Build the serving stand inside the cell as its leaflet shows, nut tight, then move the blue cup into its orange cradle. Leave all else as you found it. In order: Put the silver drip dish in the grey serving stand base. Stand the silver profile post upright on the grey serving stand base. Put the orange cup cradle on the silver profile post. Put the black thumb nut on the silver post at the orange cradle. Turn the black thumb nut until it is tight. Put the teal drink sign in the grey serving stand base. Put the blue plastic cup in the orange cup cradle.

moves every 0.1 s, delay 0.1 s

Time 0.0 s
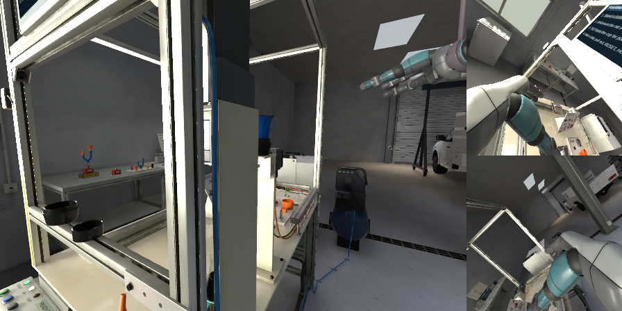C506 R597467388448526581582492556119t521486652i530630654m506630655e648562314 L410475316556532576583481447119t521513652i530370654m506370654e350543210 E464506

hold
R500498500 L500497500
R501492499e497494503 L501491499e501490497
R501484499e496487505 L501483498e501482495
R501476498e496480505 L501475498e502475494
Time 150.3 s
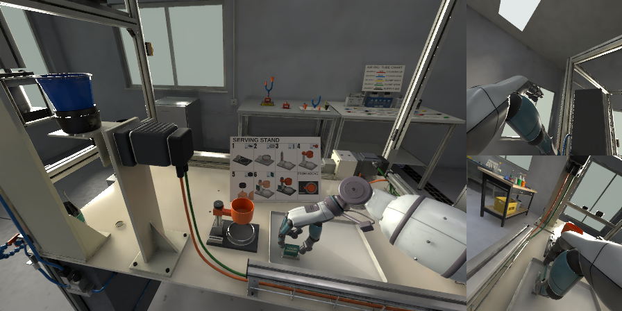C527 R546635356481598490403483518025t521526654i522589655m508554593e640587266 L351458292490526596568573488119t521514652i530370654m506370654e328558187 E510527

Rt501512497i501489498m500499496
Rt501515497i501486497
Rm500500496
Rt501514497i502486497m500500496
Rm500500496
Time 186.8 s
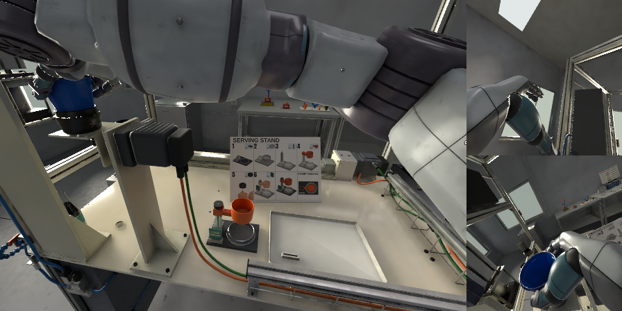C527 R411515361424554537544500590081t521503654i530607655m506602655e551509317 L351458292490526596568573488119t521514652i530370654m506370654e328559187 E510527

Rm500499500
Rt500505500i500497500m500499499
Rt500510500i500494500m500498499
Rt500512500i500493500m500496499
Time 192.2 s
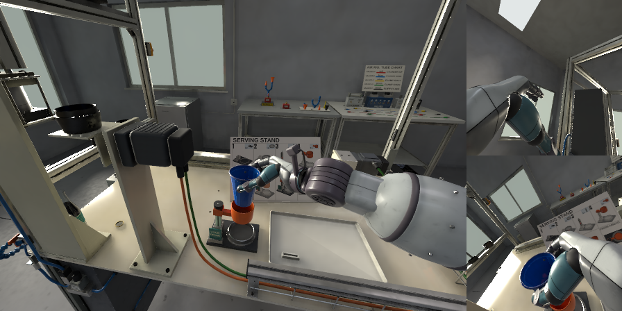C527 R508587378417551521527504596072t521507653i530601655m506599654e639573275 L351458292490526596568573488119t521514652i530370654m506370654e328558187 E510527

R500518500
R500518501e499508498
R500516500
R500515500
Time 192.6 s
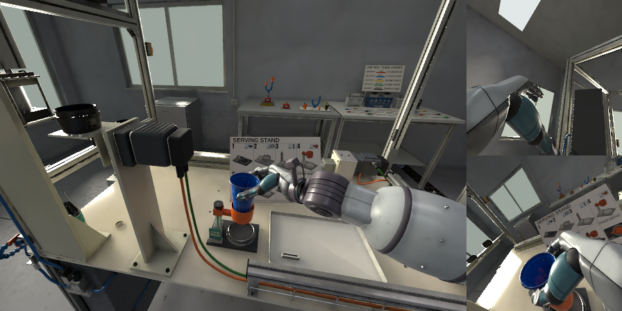C527 R508595379416550521527504596072t521507653i530601655m506599654e639577274 L351458292490526596568573488119t521514652i530370654m506370654e328558187 E510527

R500511500
R500507500
hold
hold
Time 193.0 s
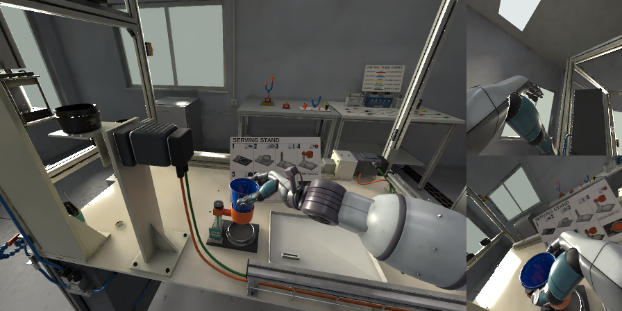C527 R508599378416550521527504596072t521507653i530601655m506599654e638579273 L351458292490526596568573488119t521514652i530370654m506370654e328558187 E510527

R500500500
hold
hold
R500502500
R500503500
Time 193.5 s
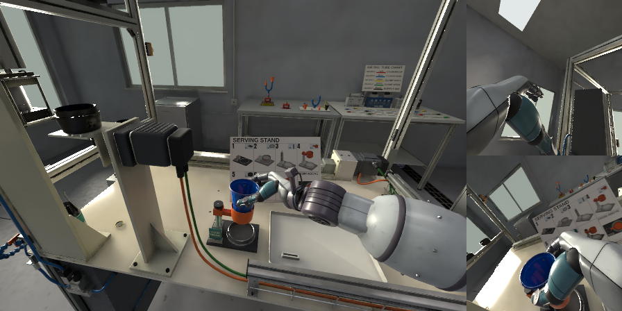C527 R509599378416550521527504596072t521507653i530601655m506599654e638580273 L351458292490526596568573488119t521514652i530370654m506370654e328558187 E510527

R500504500
R500503500
R500503500
R500503500
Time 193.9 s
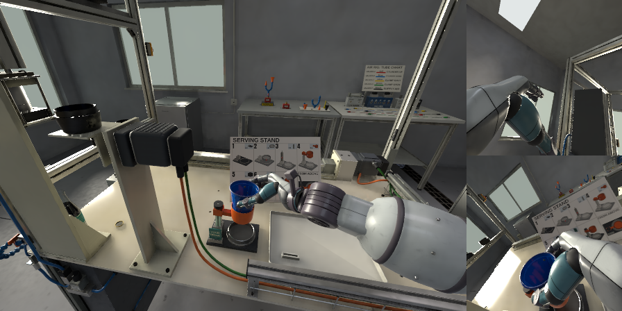C527 R509601378416550521527504596072t521507653i530601655m506599654e638581273 L351458292490526596568573488119t521514652i530370654m506370654e328558187 E510527

R500503500
R500503500
R500503500
R500503500
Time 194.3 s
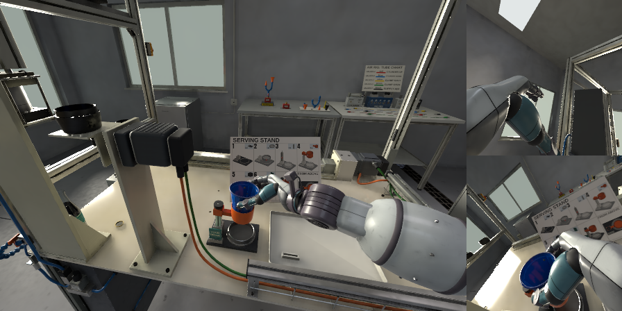C527 R508602379416550521527504596072t522507653i530601655m506599654e638581273 L351458292490526596568573488119t521514652i530370654m506370654e328558187 E510527

R500500500
hold
hold
R500500500
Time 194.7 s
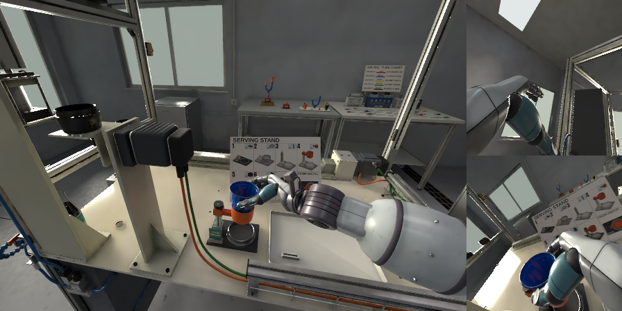C527 R508601378416550521527504596072t522507653i530601655m506599654e638581272 L351458292490526596568573488119t521514652i530370654m506370654e328558187 E510527

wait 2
Rt500505500i500497500m500498500
Rt500499500i500499500m500499500
Ri500501500m500501500
hold
Rt500501500i500501500m500501500
Rt500499500i500501500m500501500
Rt500496500i500505500m500506500
Rt500492500i500513500m500514500
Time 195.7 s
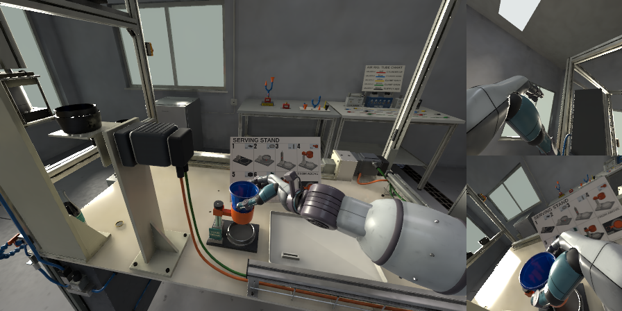C527 R508601378416550521527504596079t522503653i530605655m505602654e638581272 L351458292490526596568573488119t521514652i530370654m506370654e328558187 E510527

Rt500490500i500514500m500516500
Rt500490500i500512500m500514500
Rt500491499i500509499m500511500
Rt500493499i499508500m500510500
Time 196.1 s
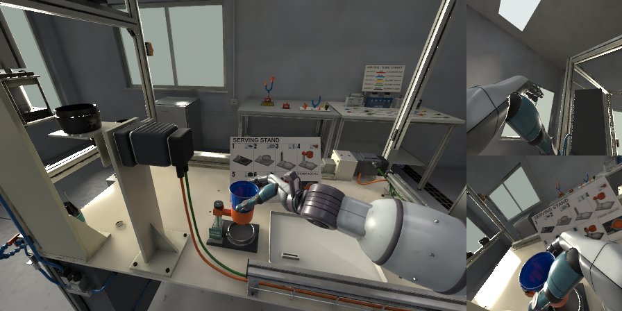C527 R508601378416550521527504596110t521490653i530621655m505621655e638581272 L351458292490526596568573488119t521514652i530370654m506370654e328558187 E510527

hold
Ri500503500
Rt500501500i500501500
hold
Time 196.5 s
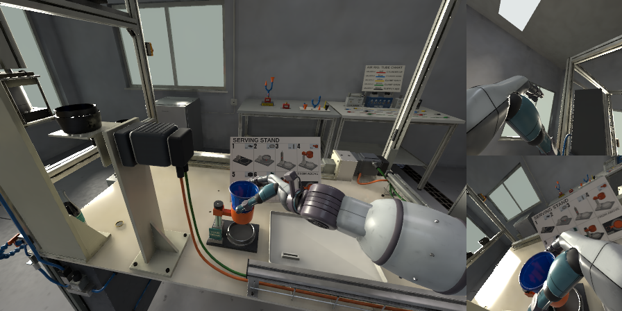C527 R508601378416550521527504596119t521487652i530628654m505627655e638581272 L351458292490526596568573488119t521514652i530370654m506370654e328558187 E510527

hold
Rt500501500
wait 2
R503498499
R507496498
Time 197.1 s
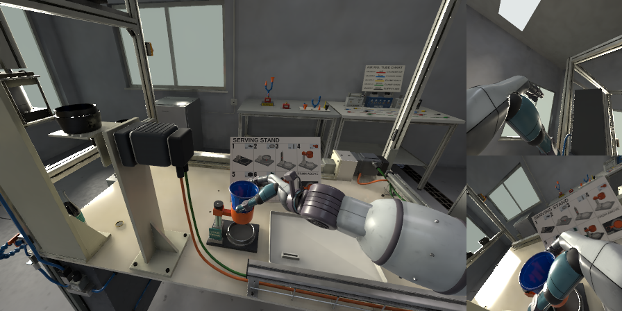C527 R509601378416550521527504596118t522489652i530628654m505627655e638581272 L351458292490526596568573488119t521514652i530370654m506370654e328558187 E510527

R513492497
R518489495
R525484493
R529480490499501499500e520476481
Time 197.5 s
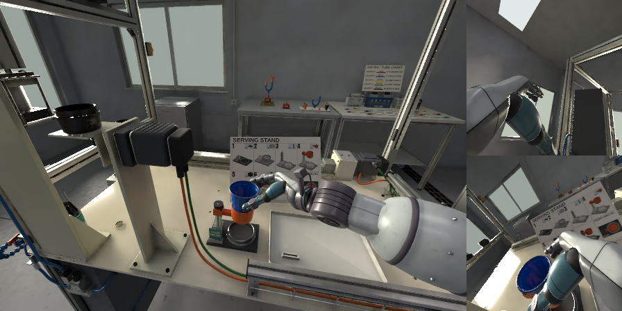C527 R516597376416550521527504596118t522489652i530628654m505627655e643577267 L351458292490526596568573488119t521514652i530370654m506370654e328558187 E510527

R531473484499502496500e521470479
R530467478498503494500e521467477
R528462473498504491500e519465477
R526459469497505490500e517464478
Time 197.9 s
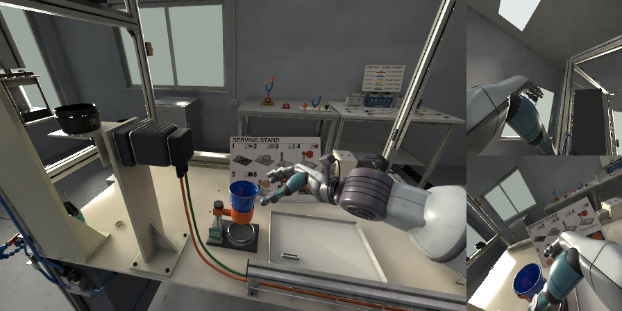C527 R529584368421556525532504595118t522489652i530628654m505628655e652564258 L351458292490526596568573488119t521514652i530370654m506370654e328559187 E510527

R524458467497505489500e515464479
R524458468497505488500
R523459469497505488500
R522463471496504490500
